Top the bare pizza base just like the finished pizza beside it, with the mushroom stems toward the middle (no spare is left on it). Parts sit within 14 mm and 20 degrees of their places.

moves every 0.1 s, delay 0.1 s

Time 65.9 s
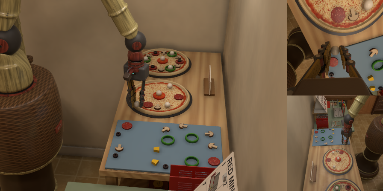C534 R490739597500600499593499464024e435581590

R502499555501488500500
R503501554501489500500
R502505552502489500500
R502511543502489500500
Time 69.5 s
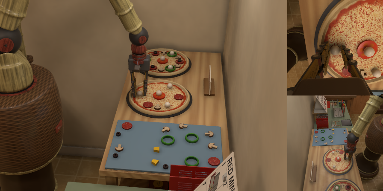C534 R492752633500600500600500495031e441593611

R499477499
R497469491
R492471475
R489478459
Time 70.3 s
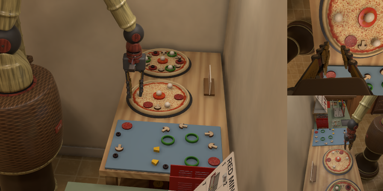C534 R487739610500600501600500495031e433581597

R487499444
R487499444
R487499444
R486499444
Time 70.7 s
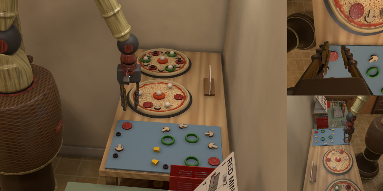C534 R482739587500600501600500495031e431578585

R487499444
R487499444
R487499444
R487499444498500500500
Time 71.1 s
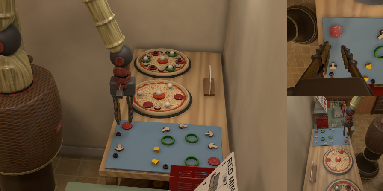C534 R478739567500600501600500495031e428577572

R487500444
R488505446
R489512448
R490519459
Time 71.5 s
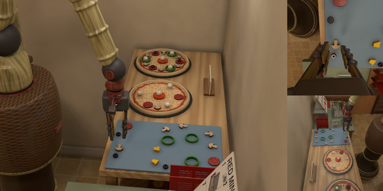C534 R472740541500600501600500495031e426578560

R494523475
R497519489
R499509497
hold
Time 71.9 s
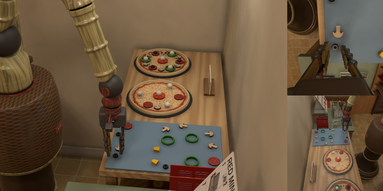C534 R470749532500600501600500495031e430584551

hold
hold
hold
hold
R500499500
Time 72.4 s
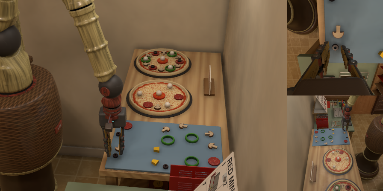C534 R470749532500600500600500495031e430584551

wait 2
R499499500
hold
R499500500
R499505501
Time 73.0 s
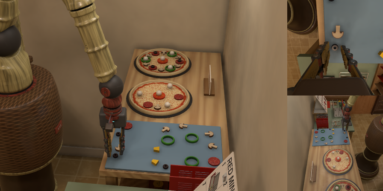C534 R470749532500600500600500495031e431585551

R498511501
R498509501
hold
hold
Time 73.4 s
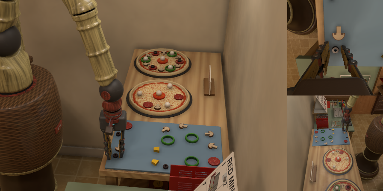C534 R470753532499600500600501495031e433587550

hold
hold
hold
R499498500
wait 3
R499498500500500500487
hold
hold
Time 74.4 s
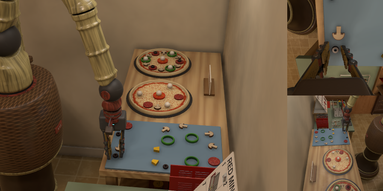C534 R470753532500600500600500495031e432587550

R499499500
hold
hold
R499494500
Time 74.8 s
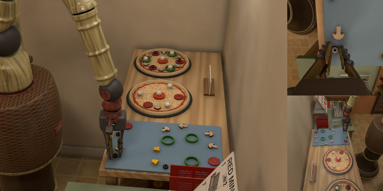C534 R470753532500600500600500495019e432587550

R499484500
R501474506500499499500
R505468518500497500500
R510472532500495500500
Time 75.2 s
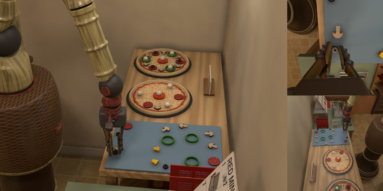C534 R470747533500600500600500496019e429583552

R516482543500493500500
R518492549500492500500
R519497550501491501500
R518499550501491500500
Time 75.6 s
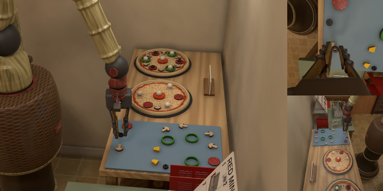C534 R476739549500600499600500505019e428578563

R518499550501491500500
R518499550501491500500
R518499550501491500500
R517500550501492500500
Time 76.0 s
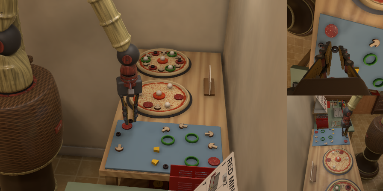C534 R485739570500600498598501517019e432579575

R519499550502492499500
R518499550502491499500
R518499550501491500500
R518502549501491500500
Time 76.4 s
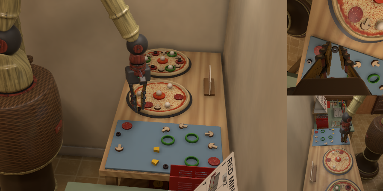C534 R491739588500600499596500528019e436581586

R517506547501491500500
R514511539501492500500
R508516526501493499500
R504515512501495499500
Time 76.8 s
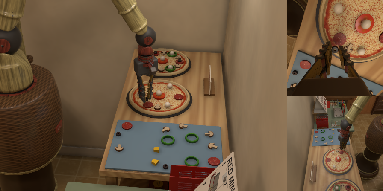C534 R500742610499600499591501541019e441586597

R500507503
R499500500501499500500
hold
hold
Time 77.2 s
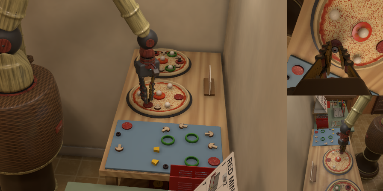C534 R501746613500600499589501545019e443590599

R498508499
R498515499
R498513499
hold
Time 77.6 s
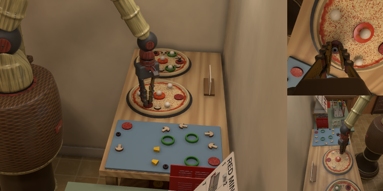C534 R501749613500600499589501545019e445592599

hold
hold
hold
R499498499500500499511
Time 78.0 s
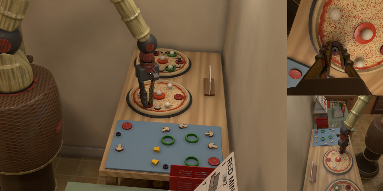C534 R501751613500600500589500545019e445593599

Re508501501
hold
hold
hold
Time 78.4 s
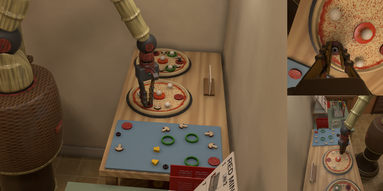C534 R501751613500600500589500545021e446592600

hold
R499496499
R499487500
R499476497
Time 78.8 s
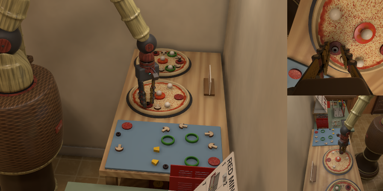C534 R501751613500600499589500545030e446592600

R501472484500499500500
R503475468500497501500
R506484455500496501500
R508492449500496500500
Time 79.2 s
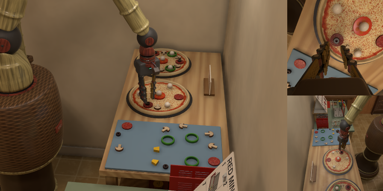C534 R502741607500600500588500547030e442586595

R508497448500495500500
R507498448500495500500
R507498448499495500500
R506498447499495499500
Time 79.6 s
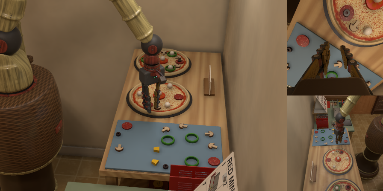C534 R505739586500600501585500553030e443585583

R507498447499495499500
R507499447499495500500
R507499448499495500500
R507499448499495500500
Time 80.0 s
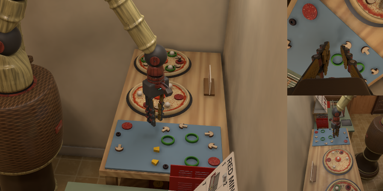C534 R508739566500600501581499558030e444587571

R507498447499495500500
R507498447499495500500
R507499448499495499500
R506502448499495499500
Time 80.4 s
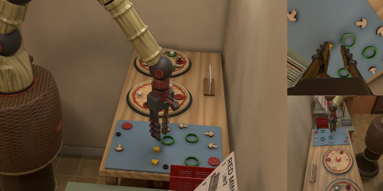C534 R512739544500600501577500564030e446590559

R506508451499495500500
R506514456499495500500
R504520470499495500500
R501520484499496500500
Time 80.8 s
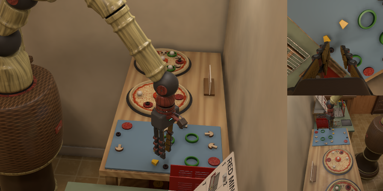C534 R516743521500600501571500570030e449596548

R499512496
hold
R499498502499500499500
hold
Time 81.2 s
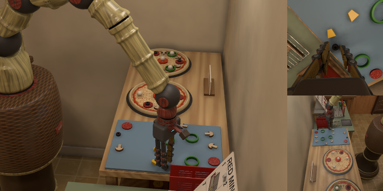C534 R516749517500600500568500573030e451601545

hold
R500506499
R500513499
R499511500
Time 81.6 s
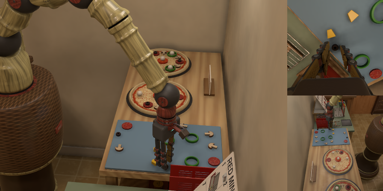C534 R516750517500600500568500573030e451602545

hold
hold
hold
hold
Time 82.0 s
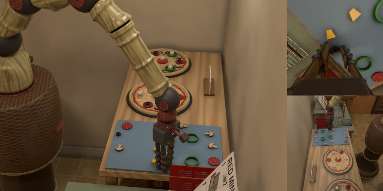C534 R516753517500600500568500573030e452604544

hold
R499498500500500500489
hold
hold
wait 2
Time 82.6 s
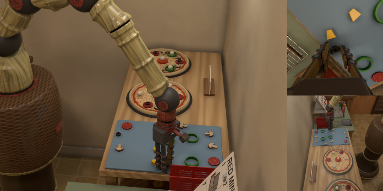C534 R516753517500600500568500573028e452604544

hold
hold
hold
R499494500
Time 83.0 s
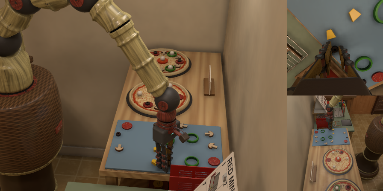C534 R516753517500600500568500573019e452604544

R499484500
R500474507500501499500
R502468520500504500500
R505471535500507500500
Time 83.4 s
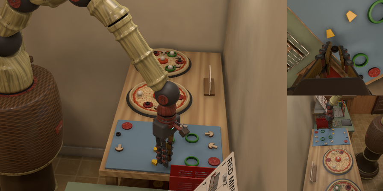C534 R516746519501600500569500572019e450600546

R508481547500510500500
R509492553501511500500
R509497555501511501500
R509498554501511500500
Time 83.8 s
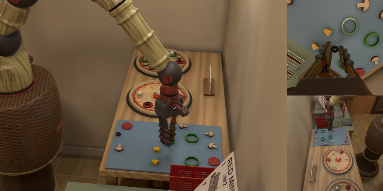C534 R520739538500600499579500562019e449594556

R508498554501512500500
R508498554501512500500
R508498554501511500500
R509498553501511499500
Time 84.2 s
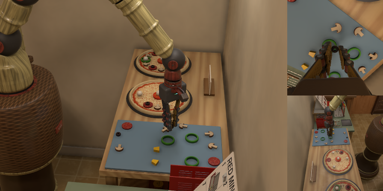C534 R524739561500600499588501547019e451593569

R508499553501511499500
R508499553501511500500
R508498553501512500500
R509498553501512500500
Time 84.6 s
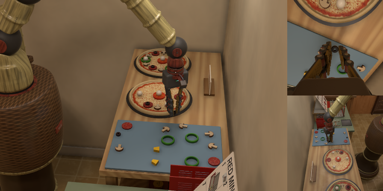C534 R528739581500600499594500534019e453594581

R509498553501511500500
R508498553501511500500
R508499553501511499500
R508501552501511499500
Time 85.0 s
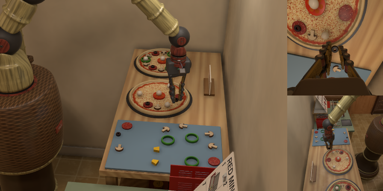C534 R532739607500600499599500515019e455598593

R507505550501511500500
R507509541501511500500
R504515527501510500500
R501513513501507499500
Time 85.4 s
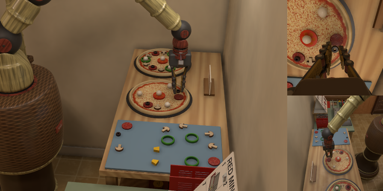C534 R536743627499600499600501499019e458604604

R499506504
hold
hold
hold
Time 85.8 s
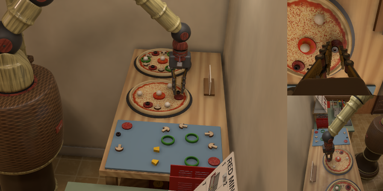C534 R536746629500600499600500495019e459607606

hold
R500503499
R501506498
R500509498
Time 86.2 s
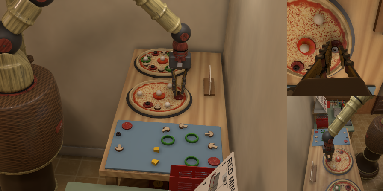C534 R536747629500600500600500495019e459607606

R500508499
R498505499
hold
hold
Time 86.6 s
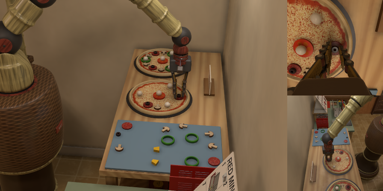C534 R537751629500600500600500495019e461610607

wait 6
R498499499500500500507
hold
hold
hold
hold
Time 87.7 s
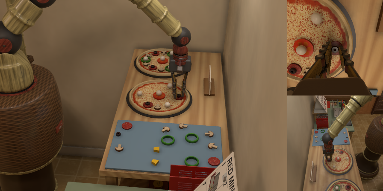C534 R536751628500600500600500495019e461610607

R499497499
R499491499
R499480499
R500472490500501500500
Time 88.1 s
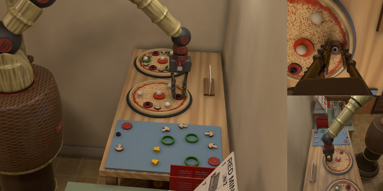C534 R536750628500600500600500495026e460610607

R502471473500502500500
R503478456500502500500
R505488446500503500500
R505495442500504500500
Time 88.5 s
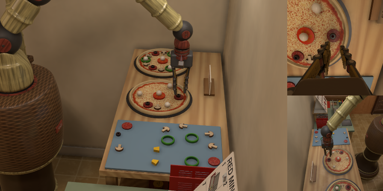C534 R537741621500600500600500493026e458602600

R505498442500504500500
R505498442500503500500
R504498442499504500500
R504498441499504500500
